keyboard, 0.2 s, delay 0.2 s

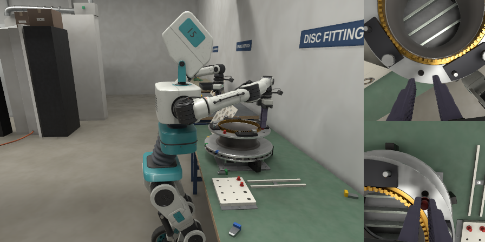R 475 408 1293, 0 100 0, -5 0 -100, 13. L 240 352 1504, 0 100 0, -37 0 -93, 32. Base. Camera 665, 0 28 96, 100 1 0

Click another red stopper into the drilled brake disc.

R> d1 f1 x13
